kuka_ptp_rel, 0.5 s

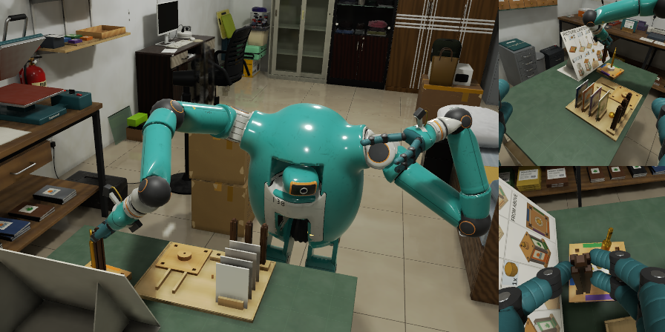R joints 122 48 -122 63 -90 96 34, 598 -398 208, -6 -73 -68, -100 7 2, 13, tips 0 -16 145, 12 14 147, -12 15 147. L joints 34 60 62 142 -61 89 -71, 279 247 414, 59 -75 -29, -78 -62 2, 126, tips 0 75 145, 12 -74 147, -12 -74 147. Torso joints 453. Base. Camera 1492 263 873, -88 -27 -40, -31 95 4

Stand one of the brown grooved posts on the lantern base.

R: PTP_REL {A1 -4.52, A2 -2.08, A3 0.09, A4 -3.92, A5 -0.76, A6 -3.00, A7 0.45}
R: GRIP(0.3)
